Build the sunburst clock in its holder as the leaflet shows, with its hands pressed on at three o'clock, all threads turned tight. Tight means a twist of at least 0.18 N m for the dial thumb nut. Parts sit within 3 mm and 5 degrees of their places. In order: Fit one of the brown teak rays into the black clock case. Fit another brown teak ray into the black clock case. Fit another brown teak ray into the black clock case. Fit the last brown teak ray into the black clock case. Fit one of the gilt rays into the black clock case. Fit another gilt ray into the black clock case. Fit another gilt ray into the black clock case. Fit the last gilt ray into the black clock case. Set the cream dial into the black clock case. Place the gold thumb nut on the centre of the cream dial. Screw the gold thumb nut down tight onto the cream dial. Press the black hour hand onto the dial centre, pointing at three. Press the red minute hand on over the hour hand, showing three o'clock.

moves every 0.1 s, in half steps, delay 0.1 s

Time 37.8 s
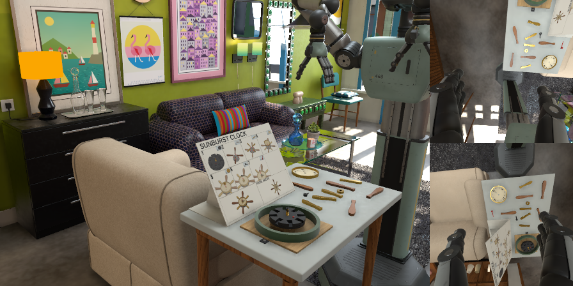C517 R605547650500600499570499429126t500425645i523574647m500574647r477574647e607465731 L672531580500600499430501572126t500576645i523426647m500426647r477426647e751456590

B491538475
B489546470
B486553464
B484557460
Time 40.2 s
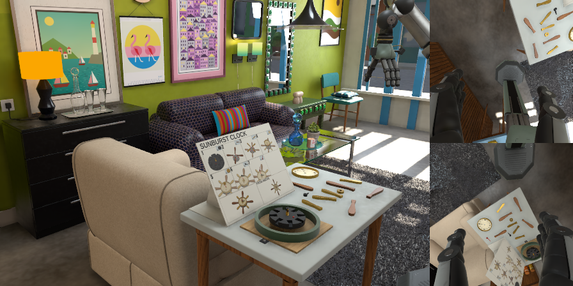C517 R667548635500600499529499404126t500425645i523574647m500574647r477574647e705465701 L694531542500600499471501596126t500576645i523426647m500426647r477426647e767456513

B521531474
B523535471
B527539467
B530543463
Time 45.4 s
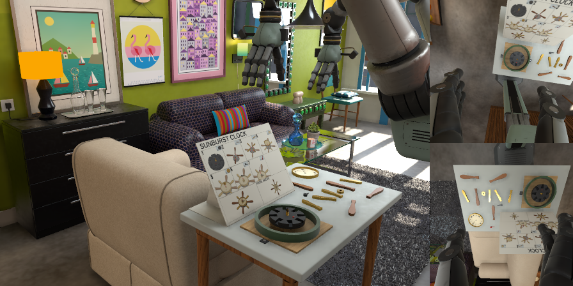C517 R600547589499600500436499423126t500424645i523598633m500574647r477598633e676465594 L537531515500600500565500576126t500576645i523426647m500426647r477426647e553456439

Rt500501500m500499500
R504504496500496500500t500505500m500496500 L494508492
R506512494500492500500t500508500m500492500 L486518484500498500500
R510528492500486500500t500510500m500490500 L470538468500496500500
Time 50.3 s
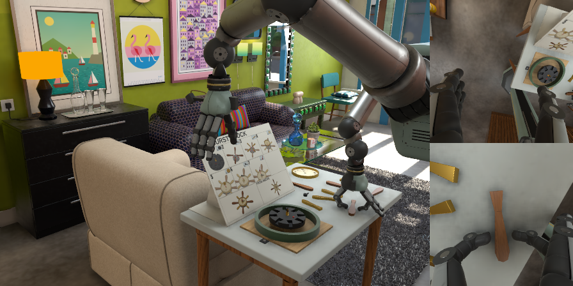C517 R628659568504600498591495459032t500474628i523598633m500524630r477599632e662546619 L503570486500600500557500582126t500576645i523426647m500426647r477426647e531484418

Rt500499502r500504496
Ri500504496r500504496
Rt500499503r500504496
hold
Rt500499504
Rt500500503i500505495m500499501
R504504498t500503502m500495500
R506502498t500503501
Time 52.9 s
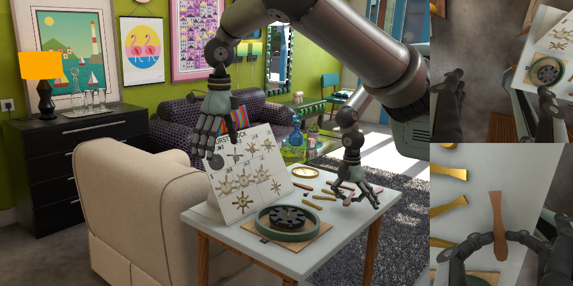C517 R623650567504600497584495447016t500480629i523592636m500513631r477595635e658541619 L503570486500600500557500582126t500576645i523426647m500426647r477426647e531484419

R398464483498570500500e434490479
R396468481498568500500e432494475
R392472481498566500500e430494471
R392476481498564502500
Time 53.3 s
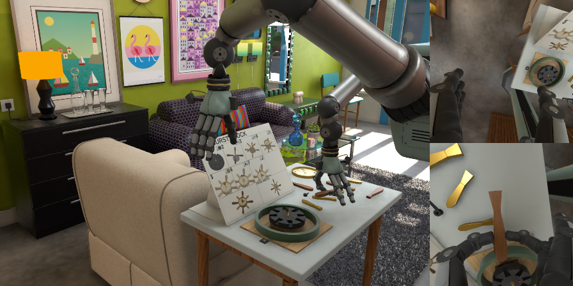C517 R599640563502600493542493409016t500480629i523591638m500513631r477592638e644538615 L502570486500600500557500582126t500576645i523426647m500426647r477426647e531484419

R388478481498564502500
R390484483500564502500
R390488483500564502500
R390496481498566502500
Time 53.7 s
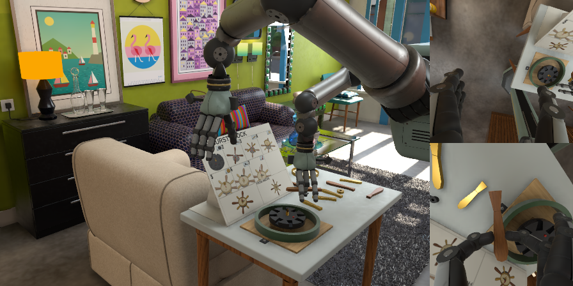C517 R577636560499600492501492400016t500480629i523591638m500513631r477591638e629538607 L502570486500600500557500582126t500576645i523426647m500426647r477426647e531484418

R394504481498568504500
R406516483500564504500
R418524483500558504500
R444528489500542504500
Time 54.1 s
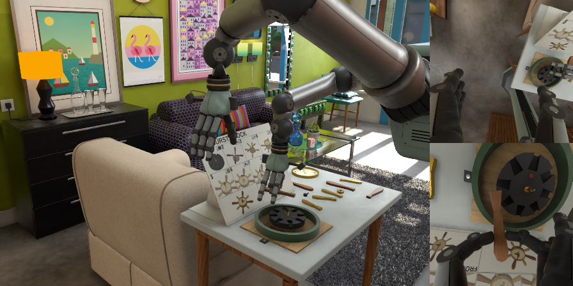C517 R550637556493600493448491415016t500480629i523591638m500513631r477591638e615543595 L502571486500600500557500582126t500576645i523426647m500426647r477426647e531484418

R470526494502524504500
R492518500502510502500
R502510500
R502504502500500502500
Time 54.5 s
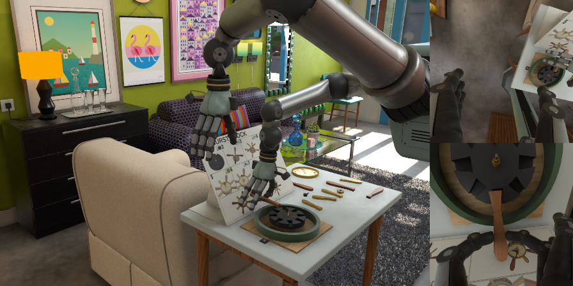C517 R541642554491599495431490428016t500480629i523591638m500513631r477591638e610547588 L502571486500600500557500582126t500576645i523426647m500426647r477426647e531484418

R502502500
hold
R504500500
hold
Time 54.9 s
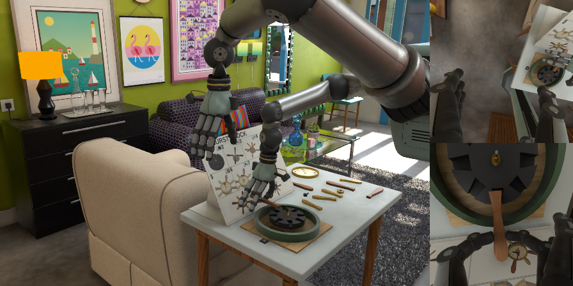C517 R541644554490599495431490429016t500480629i523591638m500513631r477591638e610548588 L502570486500600500557500582126t500576645i523426647m500426647r477426647e531484418

hold
R502500500
hold
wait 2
R500504498502500498500
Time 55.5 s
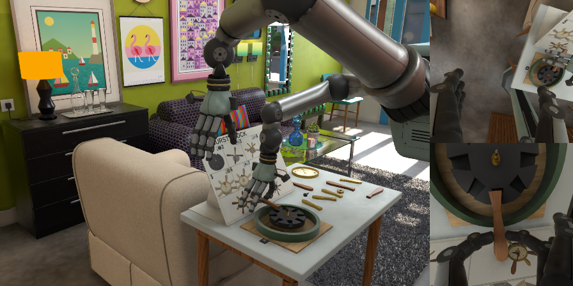C517 R541644554490599495431490429016t500480629i523591638m500513631r477591638e610548588 L502570486500600500557500582126t500576645i523426647m500426647r477426647e531484418

R498510496
R498508496502502498500
hold
R504500500500500500500
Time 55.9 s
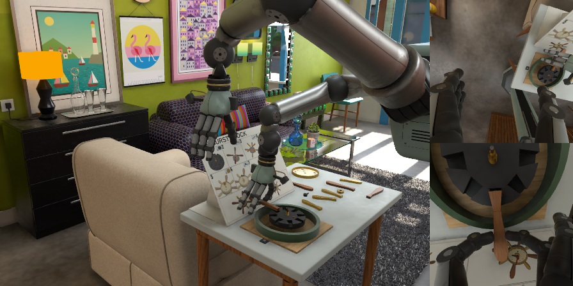C517 R540646553492600497430492429016t500480629i523591638m500513631r477591638e609549586 L502571486500600500557500582126t500576645i523426647m500426647r477426647e531484418

hold
hold
hold
hold
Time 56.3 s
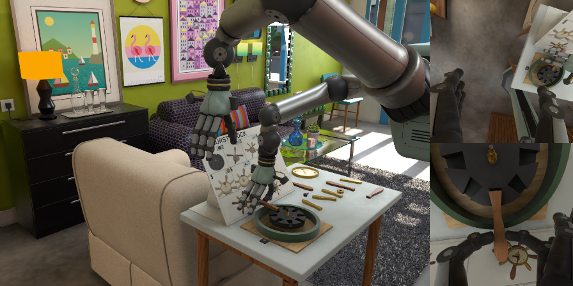C517 R541646553492600497430492429016t500480629i523591638m500513631r477591638e609549585 L502570486500600500557500582126t500576645i523426647m500426647r477426647e531484418

hold
R502500498502500500500
R502504498
R502506500
R502504502
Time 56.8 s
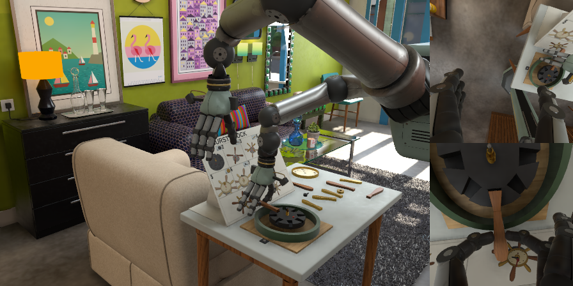C517 R540647553492600497430493429016t500480629i523591638m500513631r477591638e608549585 L502570486500600500557500582126t500576645i523426647m500426647r477426647e531484418

R504502502
hold
R504502500
R502502500
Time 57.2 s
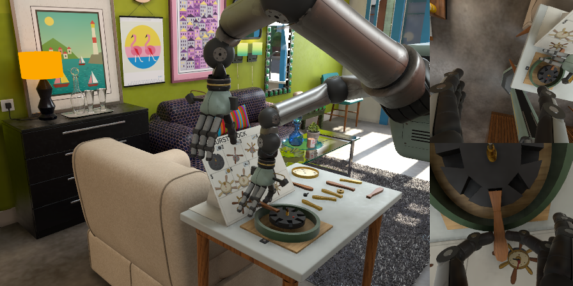C517 R541647553492600497430493429016t500480629i523591638m500513631r477591638e608550585 L502570486500600500557500582126t500576645i523426647m500426647r477426647e531484418

R502504500502500500500
R502506500504500500500m500498499r500499500
R504506498506500498500
R504504498506500498500
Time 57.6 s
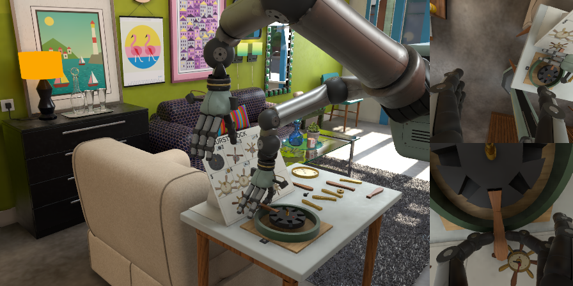C517 R540649553493600499430494429016t500480629i523591638m500513631r477591638e608550584 L502570486500600500557500582126t500576645i523426647m500426647r477426647e531484418

R502500500506500498500
R504500500
R504500500500500498500
hold
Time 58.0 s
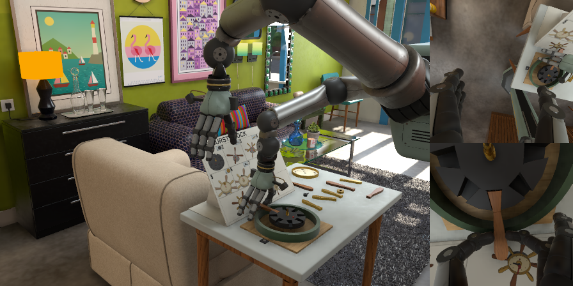C517 R541650553494600503430498429016t500480628i523591638m500513631r477590638e606550581 L502570486500600500557500582126t500576645i523426647m500426647r477426647e531484418

R504498500500500500500
hold
hold
hold
R502496500t500501500m500499500
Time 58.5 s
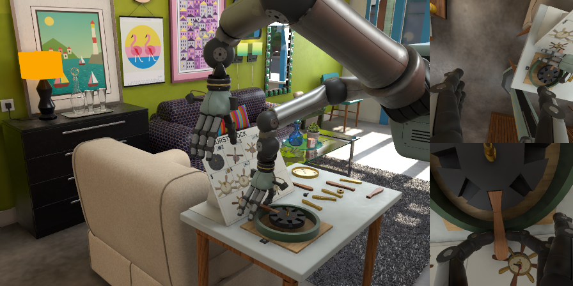C517 R541650553495600502430498429016t500480628i523591638m500513631r477590638e606550581 L502570486500600500557500582126t500576645i523426647m500426647r477426647e531484418

Rt500499500m500501500
hold
Rt500498500m500501500
Rm500501500
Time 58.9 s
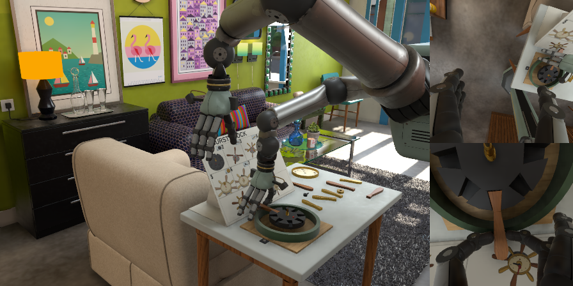C517 R541649553495600502430498429018t500479629i523591638m500515631r477590638e606550581 L502570486500600500557500582126t500576645i523426647m500426647r477426647e531484418

Rt500496500m500503500
R504498500t500495500i500504498m500508500r500504497
Rt500496500i500507495m500507499r500508495
Rt500499500i500508494r500508494
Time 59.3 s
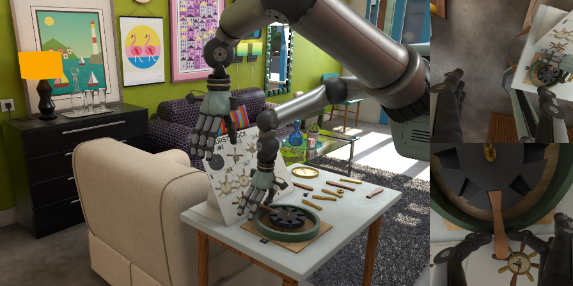C517 R541649553495600502430498429026t500476628i523594636m500519631r477592637e606550581 L502570486500600500557500582126t500576645i523426647m500426647r477426647e531484418

Rt500503500m500500499r500507495
R504488500t500500501m500502500r500505496
R504472500500498500500t500496500i500504497m500505500e494480502
R510454510500480500500i500504496r500502498
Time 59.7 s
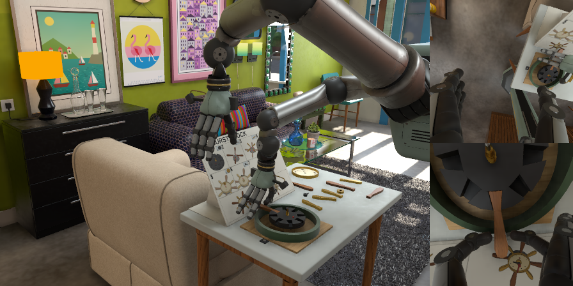C517 R541649553495600502430498429028t500476628i523598634m500522630r477600631e606550581 L502570486500600500557500582126t500576645i523426647m500426647r477426647e531484418

R522438522498454500500t500496500
R532438536498432500500i500503497
R543450543498420498500r500502498
R549464551498414498500r500503498
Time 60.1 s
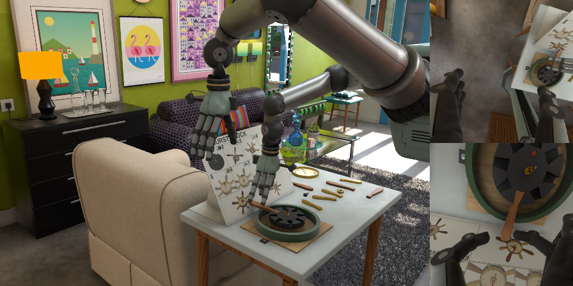C517 R546636558494600500462498407037t500472628i523602630m500527630r477599632e610540590 L502570486500600500557500582126t500576645i523426647m500426647r477426647e531484418

R553470557498410498500e545452549
R557480561498412498500r500504497e543458545
R561484567500414498500r500502498e549462543
R565490571500416498500e548464537
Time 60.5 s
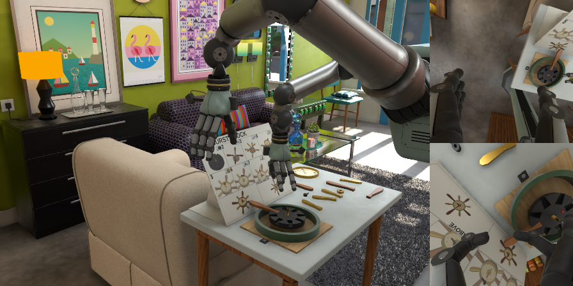C517 R557630571497600496528497404038t500471629i523602629m500527630r477603629e620531601 L502570486500600500557500582126t500576645i523426647m500426647r477426647e531484418

R565496573500416496500
R565500575500416498500r500502498
R567508573500418498500
R565508573500418498500
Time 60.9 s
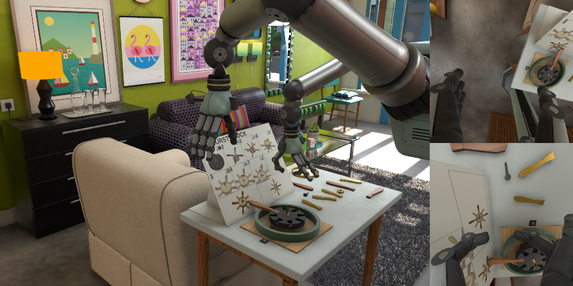C517 R572630587501600496580497440038t500471629i523602629m500527630r477600631e631523609 L502571486500600500557500582126t500576645i523426647m500426647r477426647e530483418

R565514571500416498500
R561518567500414500500
R559522565502412500500e540502517
R555530559502410500500e540522517
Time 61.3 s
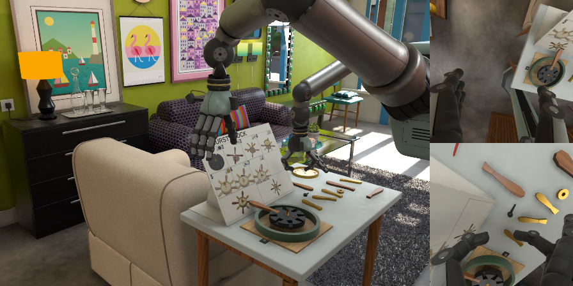C517 R585634603504600498600496499038t500471629i523602629m500527630r477601631e642520614 L502570486500600500557500582126t500576645i523426647m500426647r477426647e530483418

R551538553502412500500e536528516
R543546545502420500500e532538514
R536558538502428500500e526554512
R524558524502450500500e516558506
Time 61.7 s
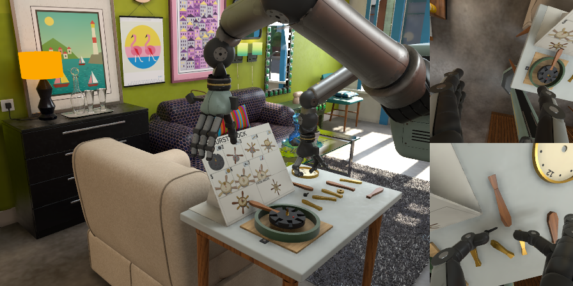C517 R595643614504600502581495559038t500471629i523602629m500527630r477601631e651525618 L503570486500600500557500582126t500576645i523426647m500426647r477426647e531484418

R510546510502478502500e504546500
R504530502500492500500e502534498
R502512498
R502504498
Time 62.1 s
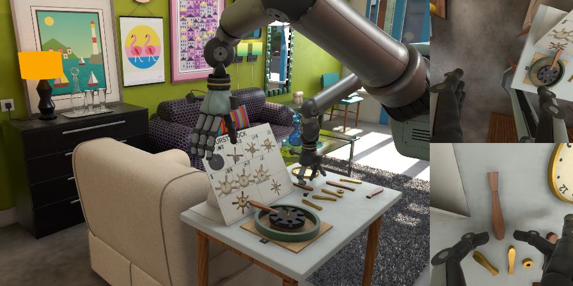C517 R597652616504600503570495572038t500471629i523602629m500527630r477601631e653535618 L503571486500600500557500582126t500576645i523426647m500426647r477426647e531483418

hold
hold
R498510500
R494522500
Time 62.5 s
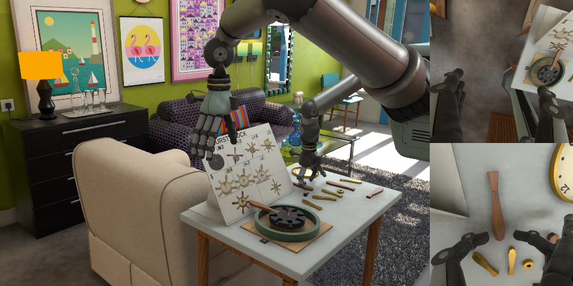C517 R597653616504600503570495572038t500471629i523602629m500527630r477601631e653536618 L503570486500600500557500582126t500576645i523426647m500426647r477426647e531484418

R494526500
R496522500502500502500
R500514500
R502506498
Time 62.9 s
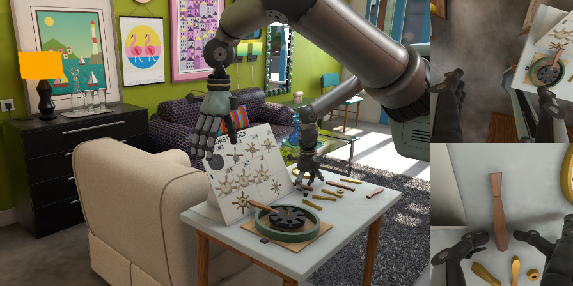C517 R596658617503600504570495571038t500471629i523602629m500527630r477601631e651539617 L502570486500600500557500582126t500576645i523426647m500426647r477426647e531484418

hold
hold
Rt500500501
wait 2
Rt500503501m500497500r500502498
R504498500t500505500m500495500
hold
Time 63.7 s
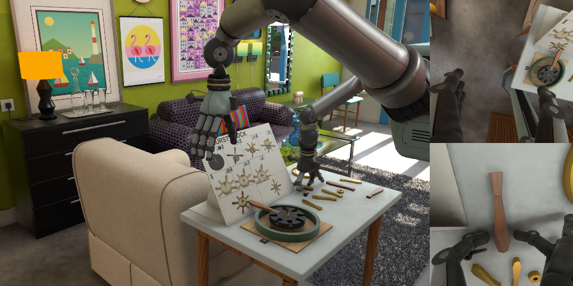C517 R595658616503600504570495571037t500472629i523602629m500527630r477601631e651539617 L502570486500600500557500582126t500576645i523426647m500426647r477426647e531484418

Rt500504500m500495500
Rm500495500
Rt500502500m500495500
Rt500503500m500495500
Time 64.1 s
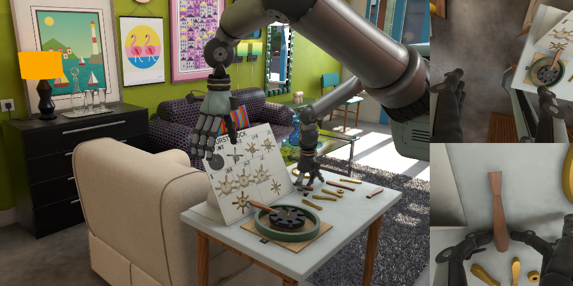C517 R596658616503600504570495571027t500476629i523602629m500521630r477600632e651539617 L503570486500600500557500582126t500576645i523426647m500426647r477426647e531484418

Rt500503500m500495500
Rt500504500m500495500
Rt500500499i500500501m500498499
Rt500500499i500496504m500497498r500500499
Ri500494505r500498501
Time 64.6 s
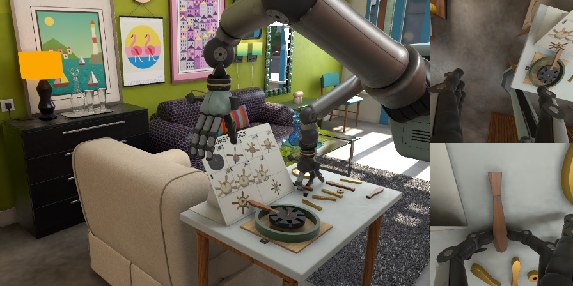C517 R596658616503600504570495571020t500479629i523603629m500517631r477600632e651539617 L503570486500600500557500582126t500576645i523426647m500426647r477426647e531484418

Rt500503499i500495504m500496498r500498502
R502488500i500497502
R502476498i500496503m500497499r500501499
R506456490i500495504
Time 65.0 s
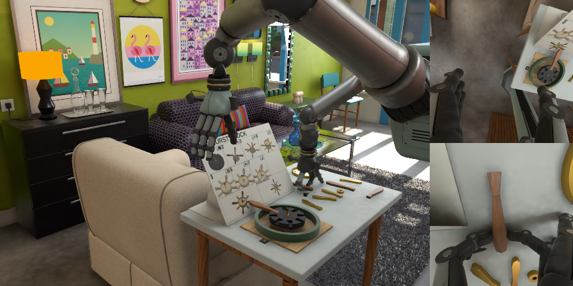C517 R596658616503600504570495571021t500478629i523597634m500516630r477595636e651539617 L502570486500600500557500582126t500576645i523426647m500426647r477426647e531484418

R512442476
R519436448500500498500
R525442418
R519454396500500498500
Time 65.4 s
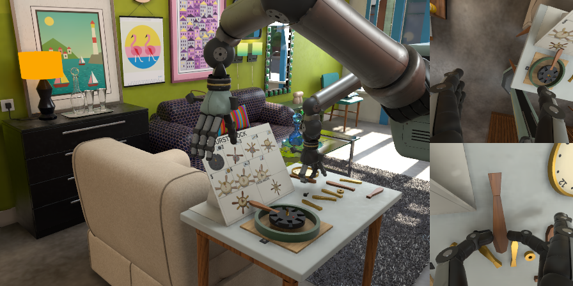C517 R598647610503600504570495571020t500478629i523593637m500516631r477593637e655533619 L503570486500600500557500582126t500576645i523426647m500426647r477426647e531484418

R506468384e458488489
R492478380500500498500
R482486378
R478492376500500498500
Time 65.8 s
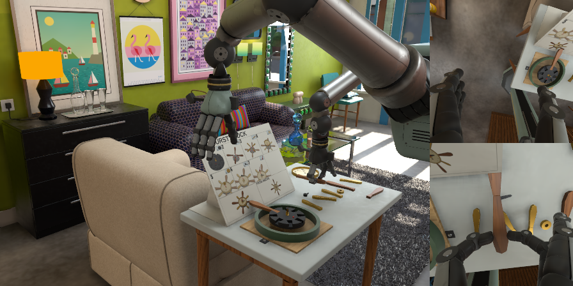C517 R599639586504600504570494571020t500479629i523592638m500516631r477593637e649530617 L503570486500600500557500582126t500576645i523426647m500426647r477426647e531484418

R474494380
R470496380500500498500e397504439
R470500380e393494425
R470502382e403502419
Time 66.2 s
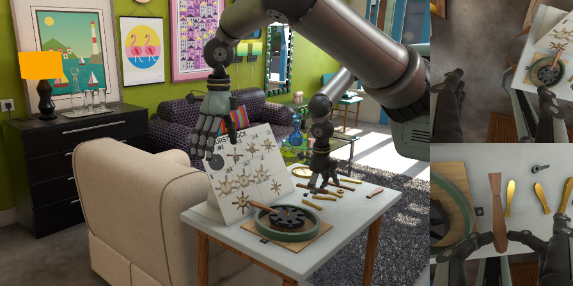C517 R593638560506600505570493571020t500479629i523592638m500516631r477593637e628532607 L502570486500600500557500582126t500576645i523426647m500426647r477426647e531484418

R474504380500498498500e411510413
R476508382e417502405
R478508384e429502405
R483510392e443516409
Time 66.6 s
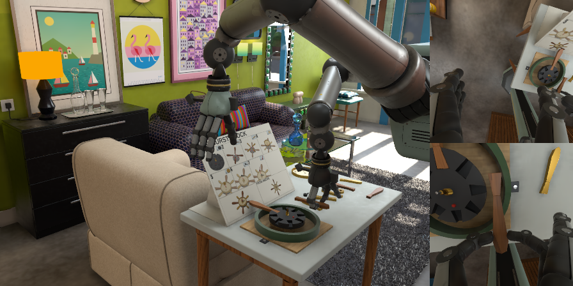C517 R587639537507600505569491572020t500479629i523592638m500516631r477593637e607533588 L502571486500600500557500582126t500576645i523426647m500426647r477426647e531484418

R489514406e457522421
R493516434
R498516464500500500500
R502512486
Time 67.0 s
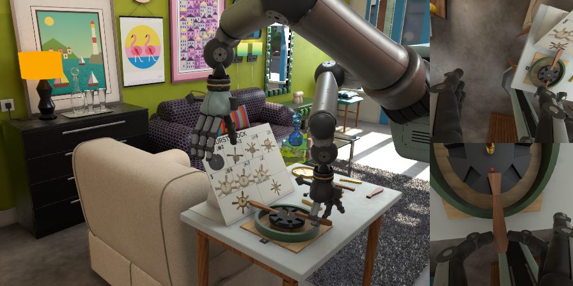C517 R582643513507600505569491572020t500479629i523592638m500516631r477593637e597536570 L502571486500600500557500582126t500576645i523426647m500426647r477426647e531484419

R504508498
R502504502
R502502502
R502502500
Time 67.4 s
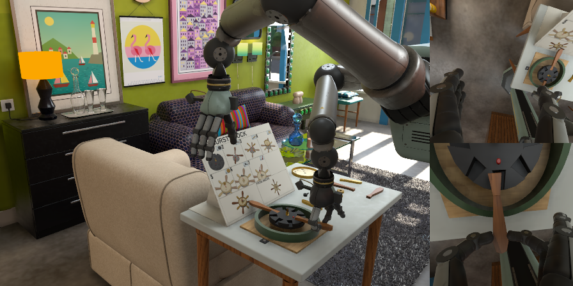C517 R582645512507600505569491572020t500479629i523592638m500516631r477593637e597538568 L502570486500600500557500582126t500576645i523426647m500426647r477426647e531484419

hold
hold
hold
hold
R506500506502500504500
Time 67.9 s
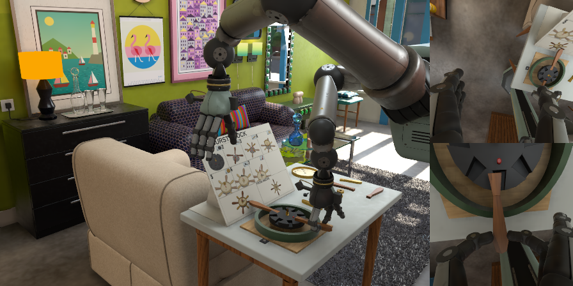C517 R582645512507600505569491572020t500479629i523592638m500516631r477593637e597538568 L502570486500600500557500582126t500576645i523426647m500426647r477426647e531484419

R508500510502500506500
R506498506502500504500
R504498502
hold
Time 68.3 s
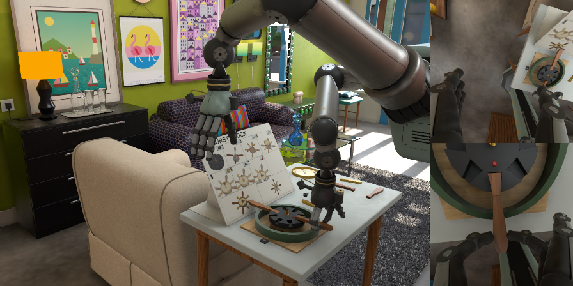C517 R583645513505600507569492572020t500479629i523592638m500516631r477593637e597538569 L502570486500600500557500582126t500576645i523426647m500426647r477426647e531484419

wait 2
R504500502502502500500
R504502502502502498500
R504506500
R502506500
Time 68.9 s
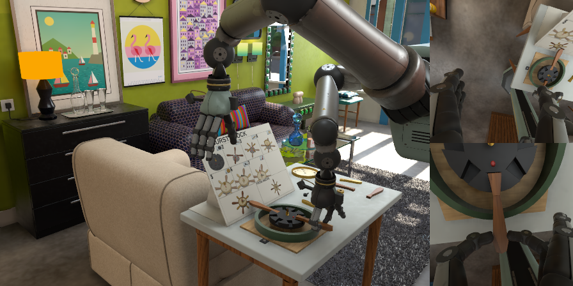C517 R583646513506600508570491571020t500479629i523592638m500516631r477593637e597538568 L502570486500600500557500582126t500576645i523426647m500426647r477426647e531484419

R502504500
R502502500
R502502500
R502502500
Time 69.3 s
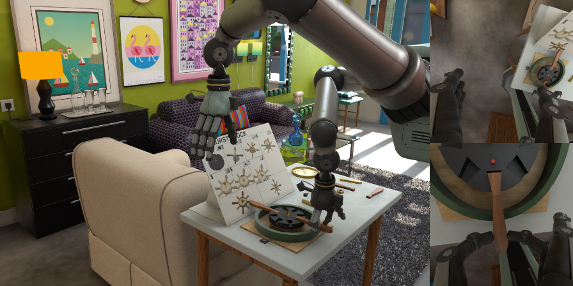C517 R583647513506600508570490571020t500479629i523592638m500516631r477593637e596539568 L502570486500600500557500582126t500576645i523426647m500426647r477426647e531484419

R502504500
R502506500
R502506500496500500500
R504506500494500502500
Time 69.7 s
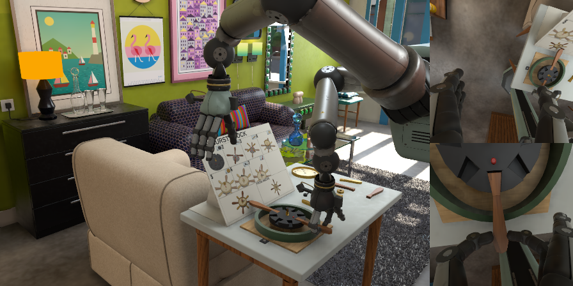C517 R583648513506600508570490571020t500479629i523592638m500516631r477593637e596540568 L502570486500600500557500582126t500576645i523426647m500426647r477426647e531484419

R504504502494500504500
R502502502496500504500
hold
R502500502498500502500
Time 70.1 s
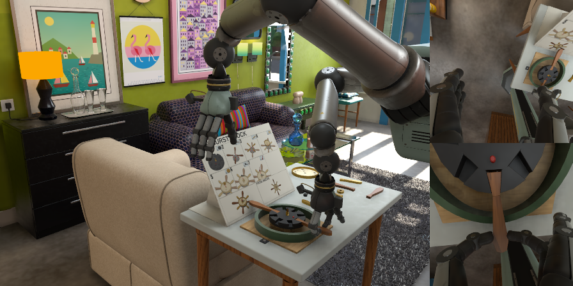C517 R583649513504600504570494571020t500479629i523592638m500516631r477593637e598541571 L502570486500600500557500582126t500576645i523426647m500426647r477426647e531484419

hold
hold
R502498500
hold
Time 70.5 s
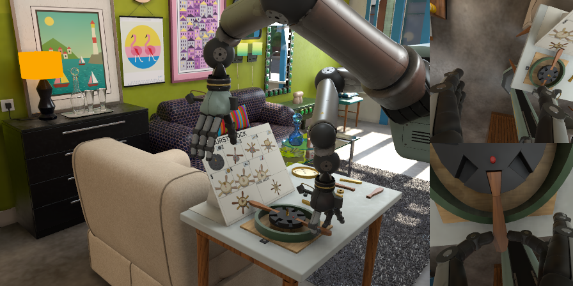C517 R583650513503600503570496571020t500479629i523592638m500516631r477593637e598541572 L502570486500600500557500582126t500576645i523426647m500426647r477426647e531484419

hold
Rt500501500m500498499r500502499
R502496500t500499500m500499500r500501500
Rm500501500
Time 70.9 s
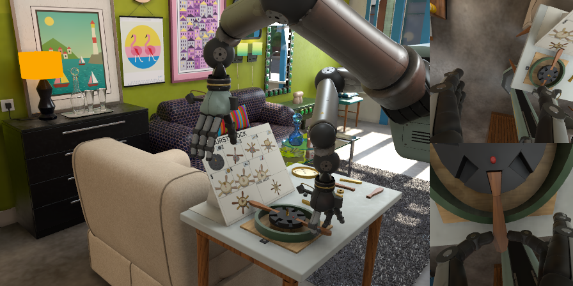C517 R583649513503600503570496571020t500478629i523592638m500516631r477593637e598541571 L502570486500600500557500582126t500576645i523426647m500426647r477426647e531484419

hold
Rt500499500m500502500
Rt500498500
Rt500496500m500504500
Rt500498500i500504497m500504500r500505496
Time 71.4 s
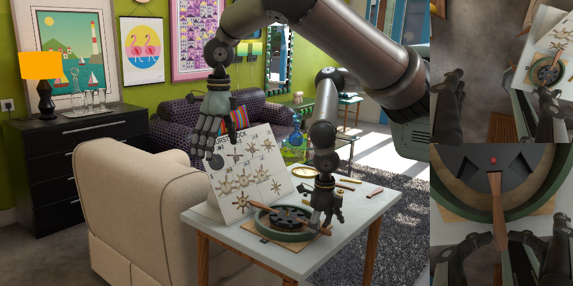C517 R583649513503600503570496571023t500477629i523592638m500518631r477592638e598541572 L502570486500600500557500582126t500576645i523426647m500426647r477426647e531484419

Ri500507494r500506496
Rt500502500i500508493m500501500r500505496
R502490502t500499500i500507494m500503500r500504496
R502478502t500497500i500505496m500504500r500506495
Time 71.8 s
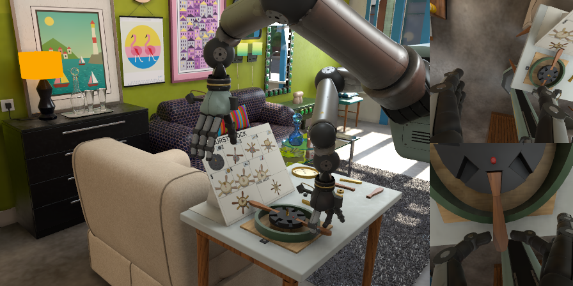C517 R583649513503600503570496571029t500475629i523597634m500522631r477596635e598541572 L502570486500600500557500582126t500576645i523426647m500426647r477426647e531484419

R512472524r500506495
R527472560
R537476590
R545482609
